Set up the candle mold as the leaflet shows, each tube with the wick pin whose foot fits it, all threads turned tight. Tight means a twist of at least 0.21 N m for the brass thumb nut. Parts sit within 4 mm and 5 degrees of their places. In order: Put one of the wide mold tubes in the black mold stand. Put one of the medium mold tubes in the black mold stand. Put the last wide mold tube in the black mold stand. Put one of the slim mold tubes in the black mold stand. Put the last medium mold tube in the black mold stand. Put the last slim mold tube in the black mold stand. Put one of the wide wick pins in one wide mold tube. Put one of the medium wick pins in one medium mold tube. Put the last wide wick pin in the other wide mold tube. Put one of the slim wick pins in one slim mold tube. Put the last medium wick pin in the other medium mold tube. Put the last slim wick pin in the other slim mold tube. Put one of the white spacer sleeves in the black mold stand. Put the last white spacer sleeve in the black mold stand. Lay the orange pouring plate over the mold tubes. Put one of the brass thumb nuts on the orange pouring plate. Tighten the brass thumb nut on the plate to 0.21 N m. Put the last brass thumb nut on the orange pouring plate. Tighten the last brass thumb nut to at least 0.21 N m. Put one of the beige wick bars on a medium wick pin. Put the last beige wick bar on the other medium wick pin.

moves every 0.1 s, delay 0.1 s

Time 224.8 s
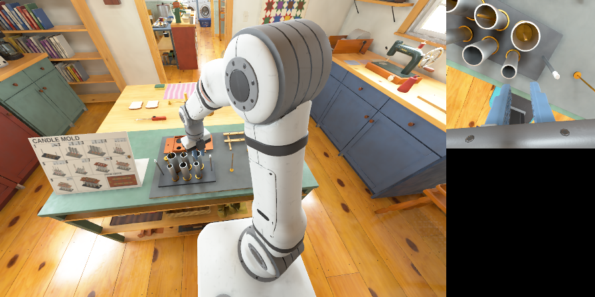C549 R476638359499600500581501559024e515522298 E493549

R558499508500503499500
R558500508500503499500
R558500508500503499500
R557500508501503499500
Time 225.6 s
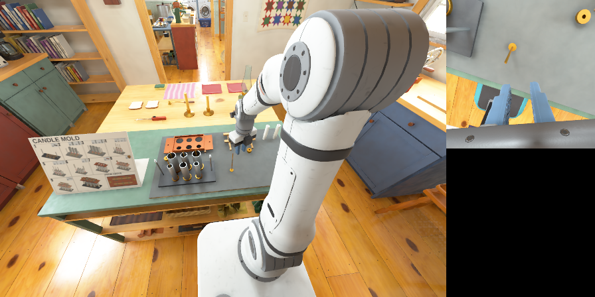C549 R526638366499600500586501551024e532519295 E493549

R558500508500503499500
R558500508500503499500
R558500508500503499500
R558500508500503499500
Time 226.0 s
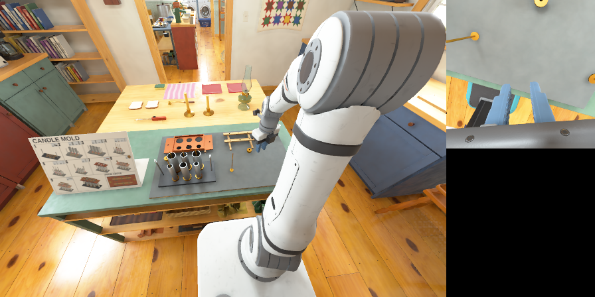C549 R550638368499600500588501547024e538520299 E493549

R558500508500503499500
R559500509500504499500
R559499509500504499500
R557500508500503499500
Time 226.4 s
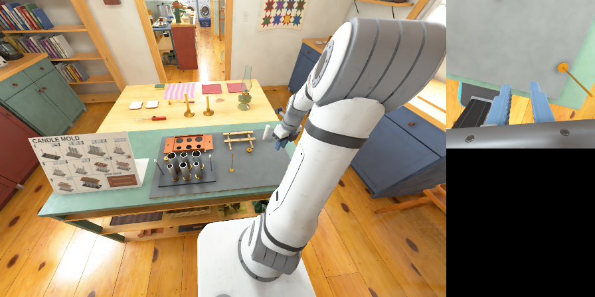C549 R571638371499600500590501543024e545522303 E493549

R553501507500503499500
R546503507
R531507505500502499500
R516511503
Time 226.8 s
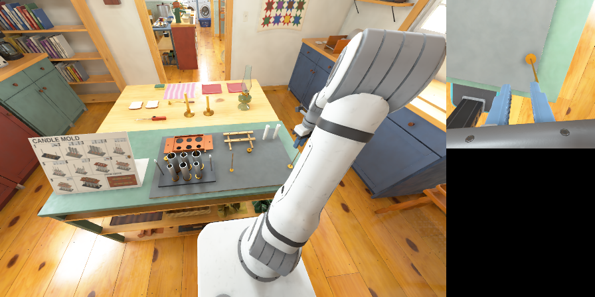C549 R594639374499600500592501539024e556527309 E493549

R506509501
hold
hold
hold
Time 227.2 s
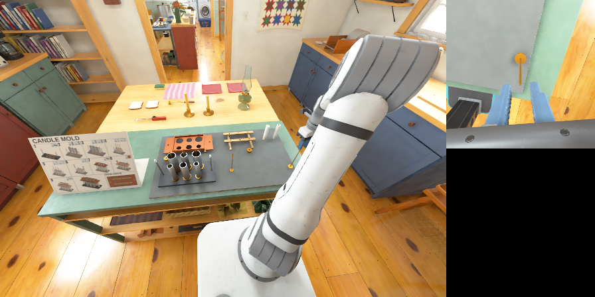C549 R597642374500600500592500538024e557528311 E493549

R499509500
R499518500
R500523500
R500521500
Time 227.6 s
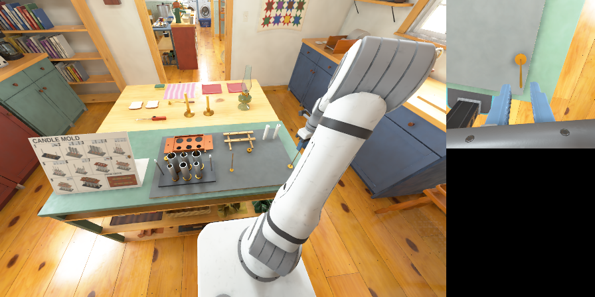C549 R597646374500600500592500538024e559530314 E493549

R500516500
R500510500
R500505500
hold
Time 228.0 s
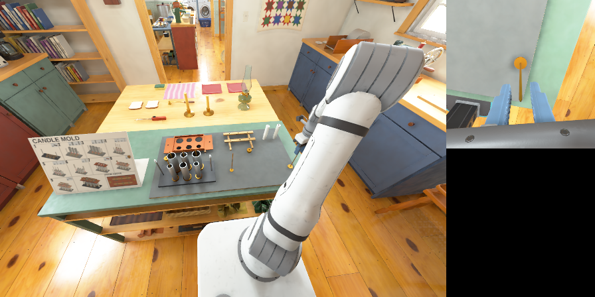C549 R597652374500600500592500538024e560531316 E493549

R500500500
R500500500500500500476
hold
hold
hold
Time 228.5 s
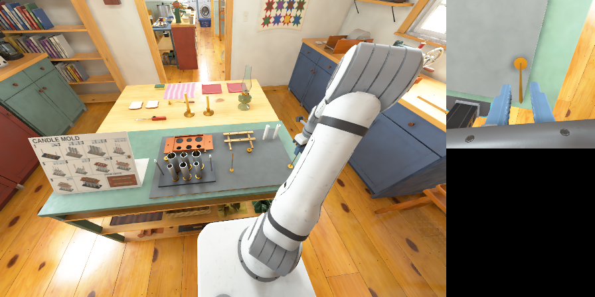C549 R597653374500600500592500538021e560531316 E493549

hold
hold
hold
hold
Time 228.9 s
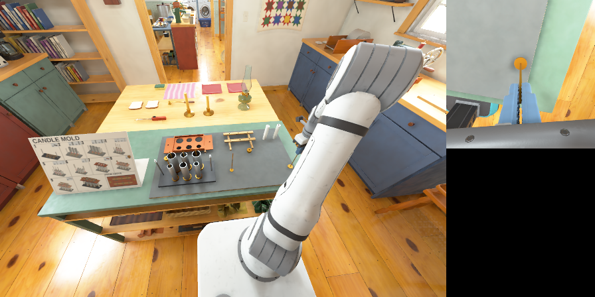C549 R597653374500600500592500538003e560531316 E493549

R500490500
R499480500
R495466499
R490457498
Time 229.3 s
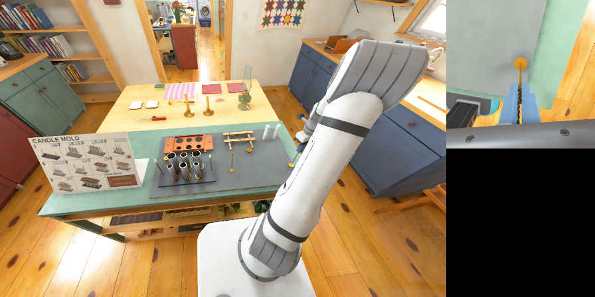C549 R596647374500600500592500538003e559530314 E493549

R481453497500501500500
R472455496500502500500
R462461495500503501500
R454468494500503501500
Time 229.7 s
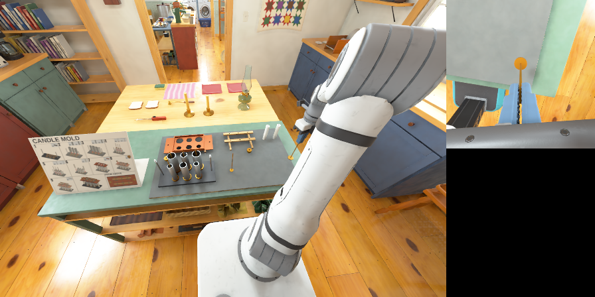C549 R588629373501600500593499537003e551524304 E493549

R449477493500503501500
R446482493500503500500
R445485493500503500500
R445486493500503501500
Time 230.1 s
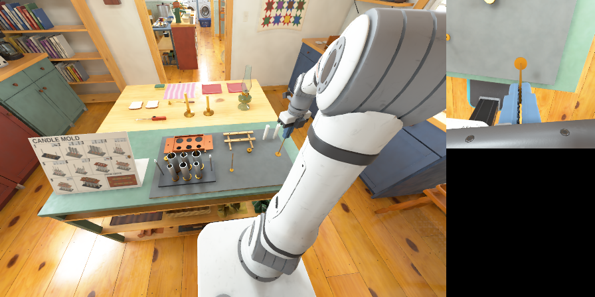C549 R566619371501600501595499532003e540519293 E493549

R445486492499503501500
R445486493499503501500
R445486493500503501500
R445486493500504501500
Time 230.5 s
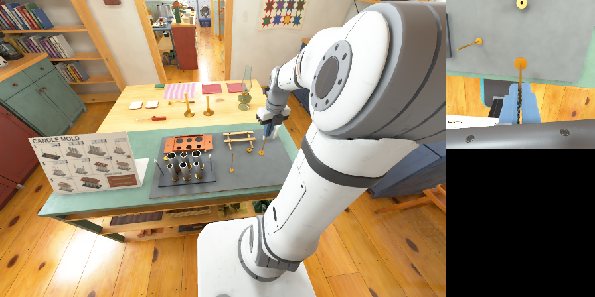C549 R544613368501600500596499528003e534517284 E493549

R445486492500504501500
R445486493500503501500
R445486493500503501500
R445486493500503501500
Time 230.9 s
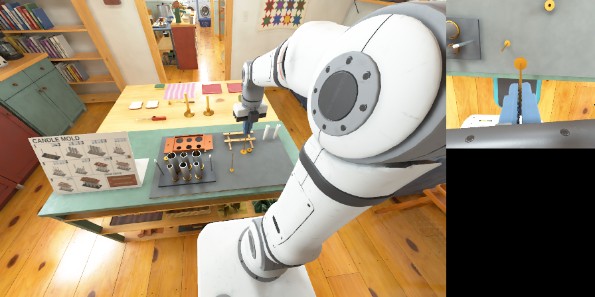C549 R518607364500600500597499523003e532517278 E493549

R444486493500503501500
R444486493500503501500
R445486493499504501500
R445486494500504501500
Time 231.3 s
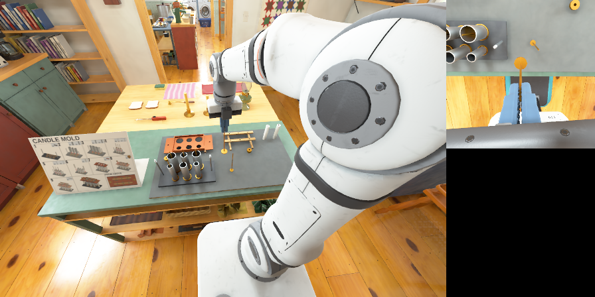C549 R496601361500600500598500518003e530517278 E493549

R444486494500503501500
R444487493500503500500
R444489493499503500500
R444495493500503501500
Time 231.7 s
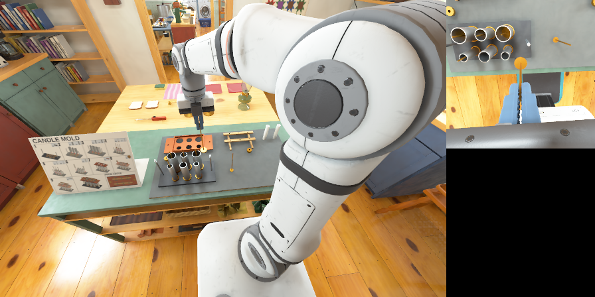C549 R476596359501600501599499514003e526517282 E493549

R447509494500503501500
R453523494500503501500
R466535497
R480540498500501501500
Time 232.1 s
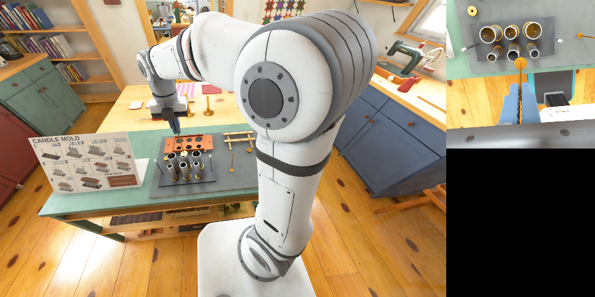C549 R456600356500600500600500510003e517519288 E493549

R492534499
R497523500
R499511500
R500504500
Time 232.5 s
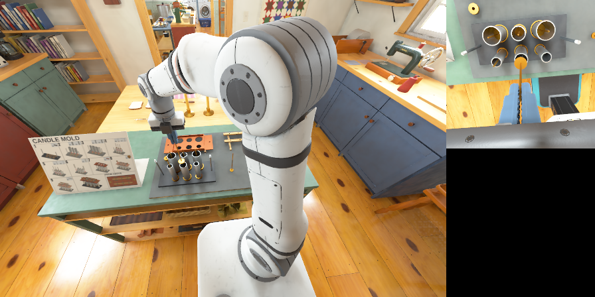C549 R452613356500600500600500509003e512521292 E493549

hold
hold
R501507500
R501514499
R501515499
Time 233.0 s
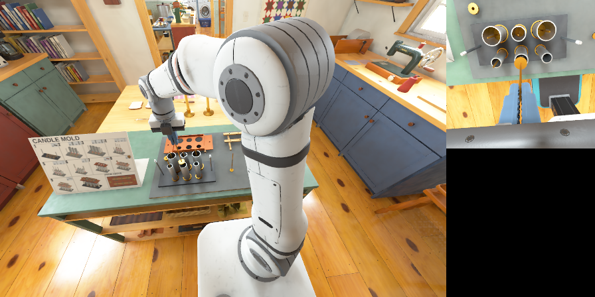C549 R452615356500600500600500509003e511521293 E493549

R500512500
R500512500
R500515500
R500520500
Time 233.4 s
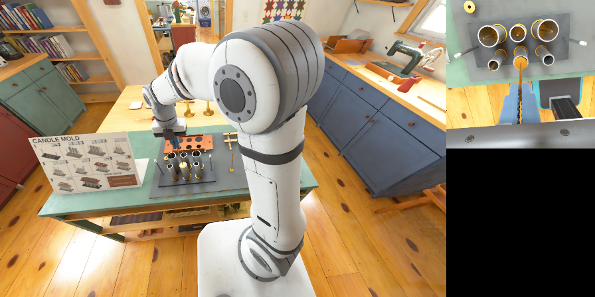C549 R452620356500600500600500509003e510522294 E493549

R500524500
R500526500
R500526500
R501526500
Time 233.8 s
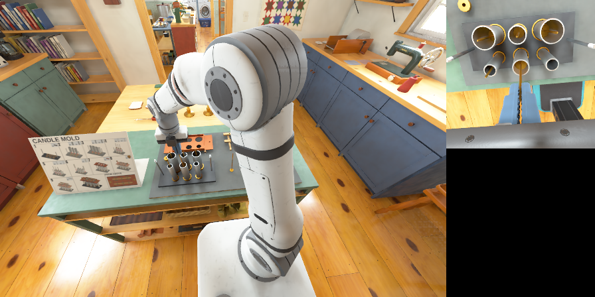C549 R452631356500600500600500509003e506524298 E493549

R500526500
R500527499
R500525500
R500520500
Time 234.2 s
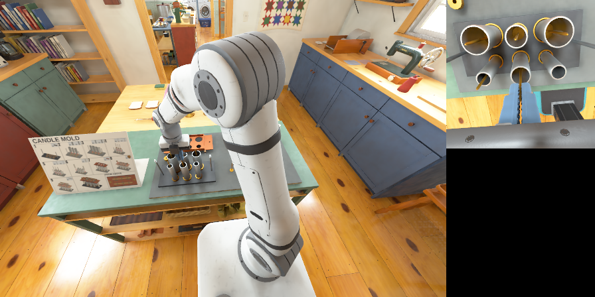C549 R452642356500600500600500509003e502526303 E493549

R500514500
R500510499
R500507500
R500504500
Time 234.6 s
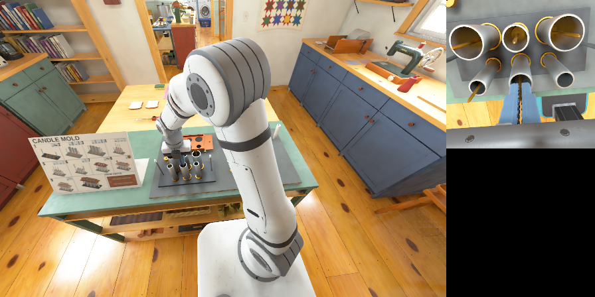C549 R452648356500600500600500509003e501528305 E493549

hold
hold
R500500500500500500511
hold
hold
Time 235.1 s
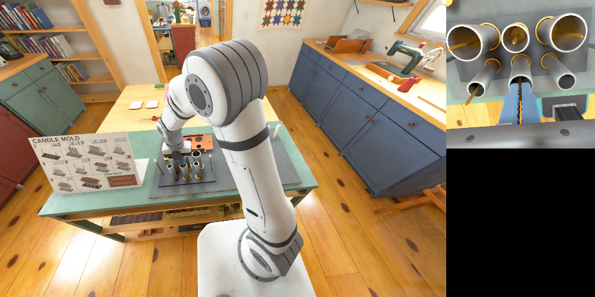C549 R452649356500600500600500509004e500528305 E493549

hold
hold
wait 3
R501491500
R502482500
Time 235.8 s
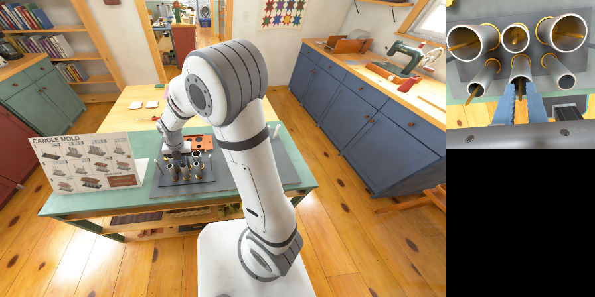C549 R452649356500600500600500509014e500528305 E493549

R510474502500499500500
R520474504500498500500
R536483508500497500500
R548493510500497500510
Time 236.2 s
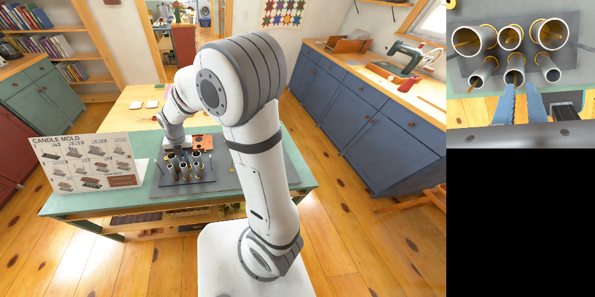C549 R458639357499600501599501511014e508524300 E493549

R554499512500496500500
R554500512500496499500
R554500512500496499500
R554500512500496499500
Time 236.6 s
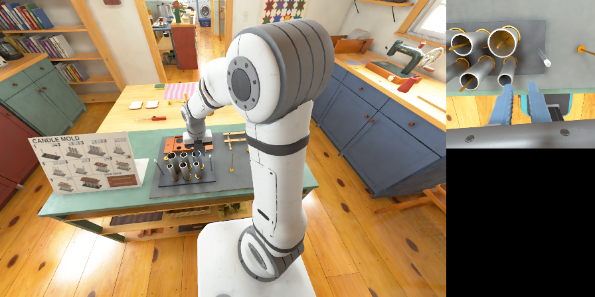C549 R480638362499600500599501517024e518521298 E493549

R555499513500496499500
R554500512500496499500
R549501511500496499500
R542503509500496499500
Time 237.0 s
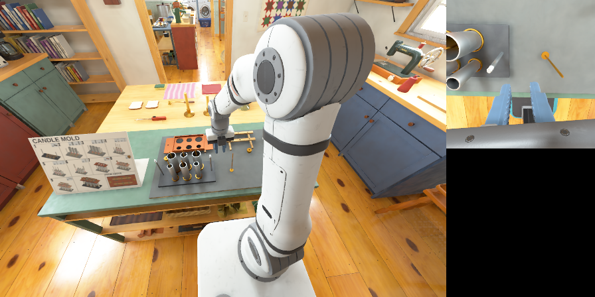C549 R502638366499600500597501522024e525520298 E493549

R528508506
R515511503
R505509502
hold
